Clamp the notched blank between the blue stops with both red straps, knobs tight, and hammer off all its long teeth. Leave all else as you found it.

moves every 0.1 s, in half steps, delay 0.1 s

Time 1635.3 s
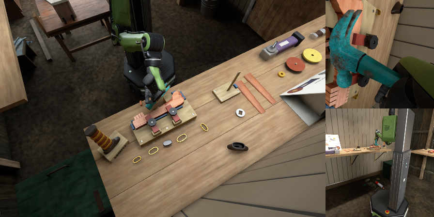C565 R483662334440553440579530447000t511555617i521550620m507541567r491539561e451660423

Rt500490504i494518507m500501497
Rt500487505i495517506r500501497
Rm500502499r500501498
Rt501497502i499501501m500503501r499502500
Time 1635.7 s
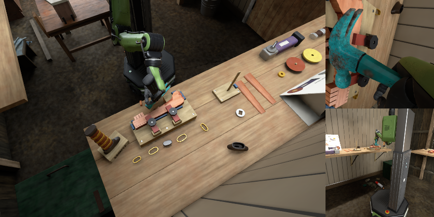C565 R483662334440553440579530447000t513548619i519562625m507540566r491538560e451660423

Rt503517493i503480492
Rt505532483i505465482
R507494504t506533479i505466478r500501498
R528486514499494496500t505522486i503475486m500500497
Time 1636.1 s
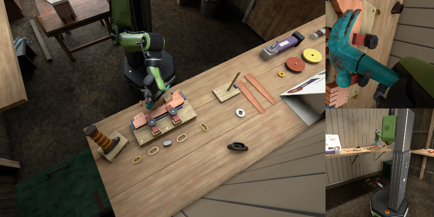C565 R482662334440553440579530447000t511554617i518556623m507542567r490539562e451660423

R556476527493488493500t507514492i505484493m500500497r500500497
R580470540490480490500t506507496i503493498
R591468543486476487500t503498501i498505503
R598472540484472487500t500489504i494518507m500501497
